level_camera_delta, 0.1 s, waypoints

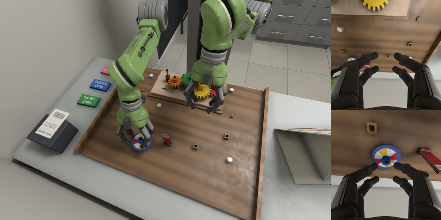R -146 528 223, -8 94 -33, 97 0 -22, 34, tips 18 -25 146, 18 25 146, -18 24 146, -18 -25 147. L 77 433 297, -10 97 -24, 93 1 -36, 34, tips 19 25 147, 18 -25 147, -18 -25 146, -18 24 147. Base. Camera 596, -8 84 54, 100 9 0

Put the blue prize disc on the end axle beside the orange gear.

R500500500500500500501t500501500i500500500m500500500r500500500 L513505475500499499501t500500500i500500500m500500500r500500500 B500500500
